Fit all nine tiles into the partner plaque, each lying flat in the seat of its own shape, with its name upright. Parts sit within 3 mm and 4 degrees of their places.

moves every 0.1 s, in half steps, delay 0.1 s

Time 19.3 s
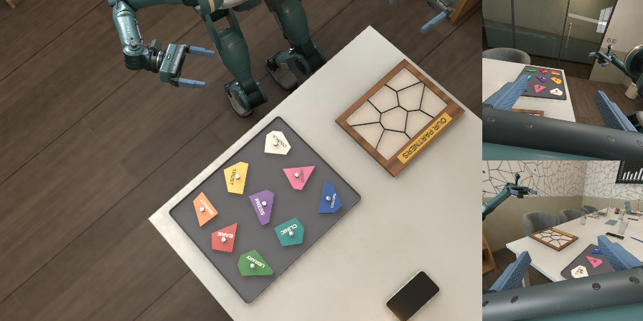C573 R451813413598507480483473405110e377836491 L587798441419507442442504581110e603837528

hold
B500499500
B501497500
B502493499
B503490499
B504487498
B505484498
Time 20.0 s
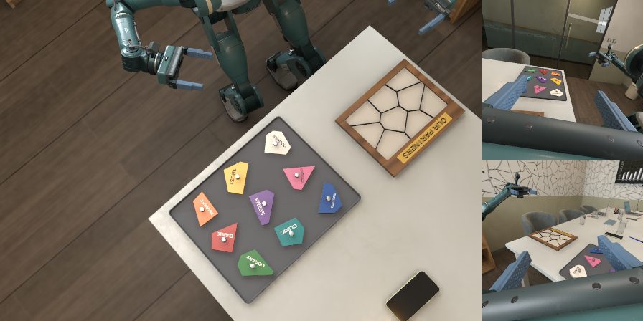C573 R449813411598507480482473405110e375836489 L585798438419506442442504581110e602837526

B505480498
B506478498
B507475497
B508473497
B508470497
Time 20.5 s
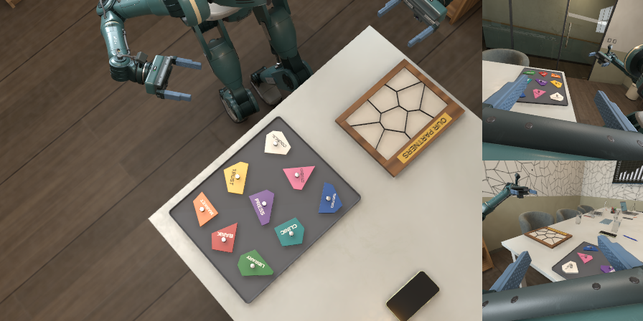C573 R440813403598507479482473406110e367836482 L576798429418506443443504582110e594837517

B509468497
B509467496
B510465496
B510464496
B510463496
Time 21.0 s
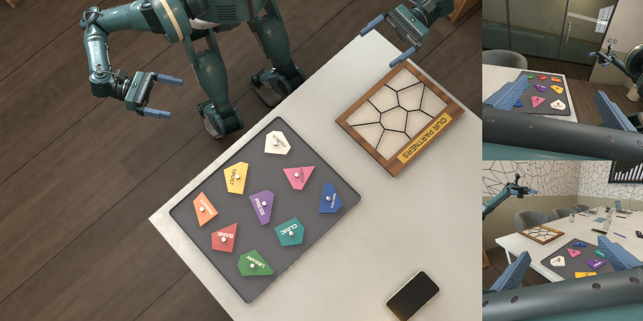C573 R426813390597507478480473406110e354836470 L563799414418506444444504583110e581837502

B511462496
B511461496
B511461495
B511461495
B510462496
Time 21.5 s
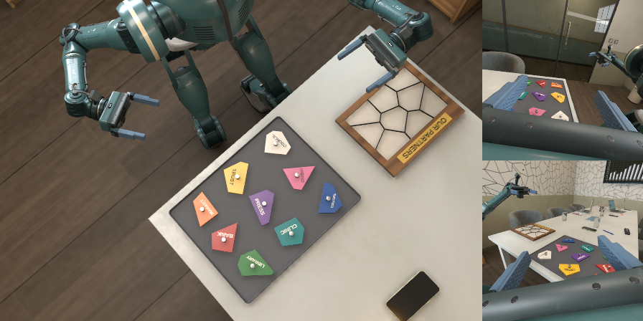C573 R409813375597507476479473406110e339836456 L546799397417506445445504584110e566837484

B510462496
B510464496
B510465496
B510466496
B509468497
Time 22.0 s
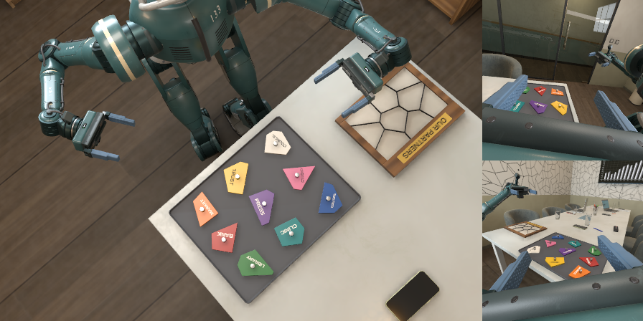C573 R392813361596507475477473406110e323836442 L530799380416506446447504584110e551837467

B509469497
B508471497
B507474497
B506477497
B506480498
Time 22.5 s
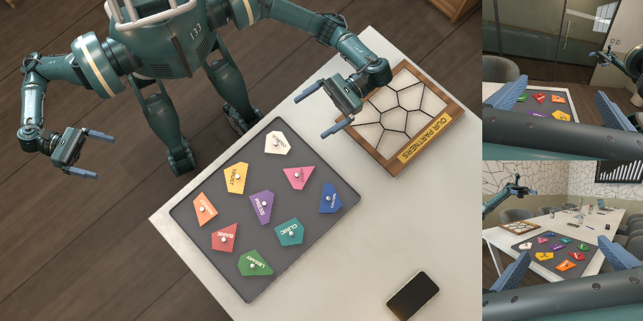C573 R379814349596507473476473407110e311836432 L516799367415507447448504585110e539837454

B505482498
B504485498
B503489499
B503492499
B502495499
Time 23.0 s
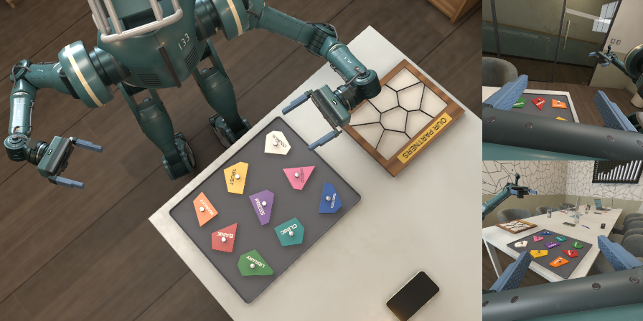C573 R371814343596507473475473407110e304836426 L509798360415507448448504585110e532837446

hold
hold
hold
hold
L496502498500500500460
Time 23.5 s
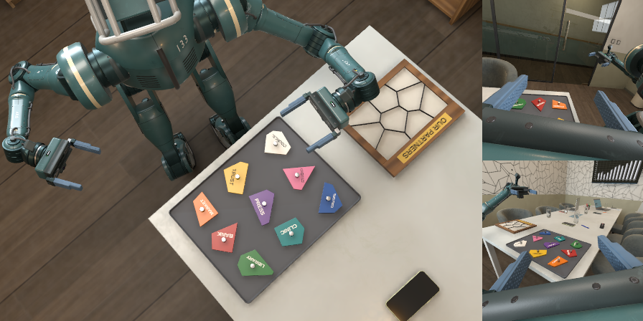C573 R370813342596507473475473407110e303836425 L508799359415506448448504586110e531837445

L481512493504498497460
L464526486508494493460
L446540477513490488460
L434550471513488487460
L428556470516486486460
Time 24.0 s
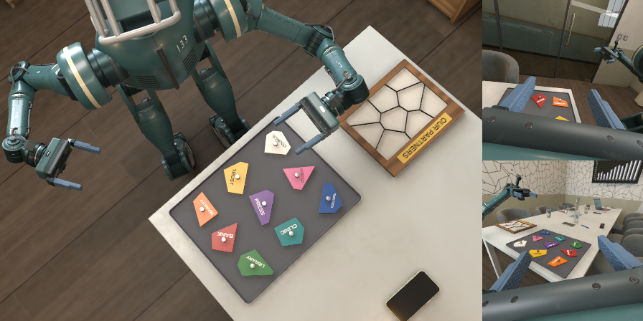C573 R370813342596507473475473407110e303836425 L501804356418514445445502583081e531838447

L421562469519486485460
L420564468520484483500
L422564468518484482500
L423568470519484480500
L426566469521484481500
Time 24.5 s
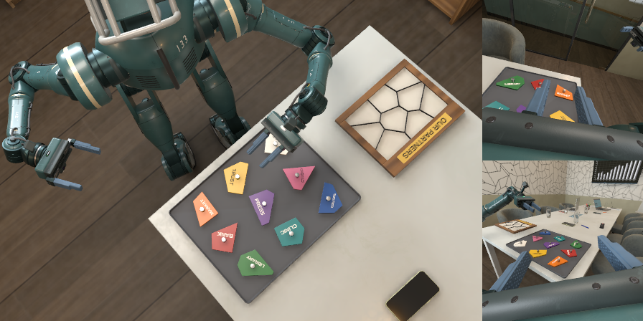C573 R370813342596507473475473407110e303836425 L479821346429535439434497575036e530838444

L426568469521484481500e477514444
L427570472521482481500
L429572473521482481500
L431572472522482479500
L433574473523482480500
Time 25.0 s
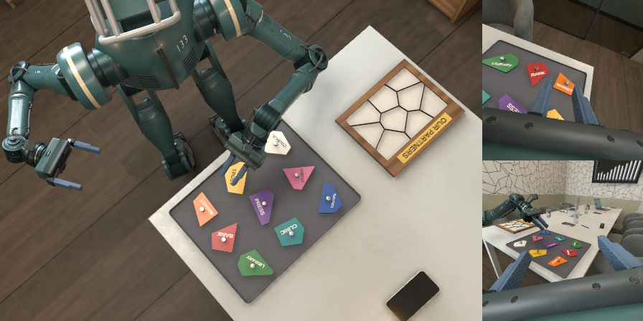C573 R370813342596507473475473407110e303836425 L459840338447558439422495563032e523842429

L434574476523482480500
L441570479522482479500
L453560483518484482500
L466546487513488487500
L475532492510492489500
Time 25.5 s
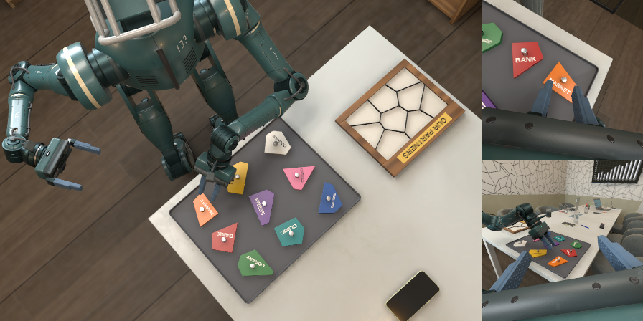C573 R370814342596507472475473407110e303836425 L442860331468578446413498549032e508846411

L488516496
L496504498
hold
hold
L480494486
